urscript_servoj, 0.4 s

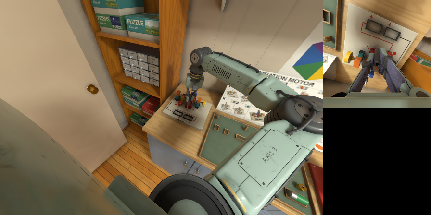R joints 33 106 -85 95 104 -91 43, 738 152 133, 4 2 -100, -34 94 0, 13. Torso joints 611. Base. Camera 225 42 561, 59 36 -72, 52 -85 0
servoj([0.5717, 1.8444, -1.4905, 1.6588, 1.8187, -1.5882, 0.7562])
rq_move(226)
set_torso([0.611])
set_base([0.000, 0.000, 0.0000])

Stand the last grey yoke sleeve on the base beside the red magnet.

servoj([0.5727, 1.8303, -1.5011, 1.6680, 1.8062, -1.5806, 0.7601])
rq_move(240)
set_base([0.000, 0.000, 0.0002])
